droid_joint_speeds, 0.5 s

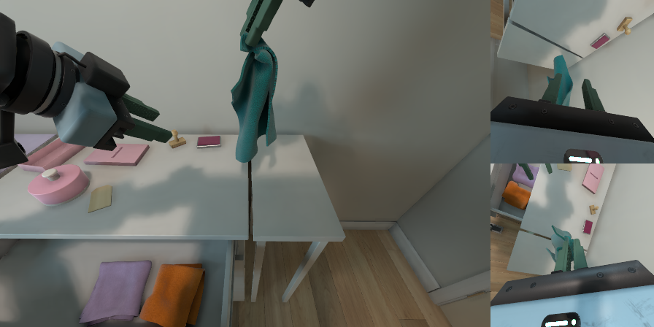R joints 149 14 -76 62 111 -90 -70, 583 -10 1204, 20 46 -86, 75 49 44, 7. L joints 151 55 -87 130 -94 69 21, 480 145 1095, 62 -35 -70, 74 56 37, 40. Torso joints 337. Base. Head 0 42. Camera 220 0 1244, 74 0 -67, 0 -100 0

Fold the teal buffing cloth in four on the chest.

[0.00, 0.00, 0.00, 0.00, 0.00, 0.00, 0.00, 0.95, 0.03, -0.40, 0.00, 0.05, -0.71, 0.06, 0.99, 0.64, 0.000, 0.000, 0.000, 0.000, 0.00, 0.00]
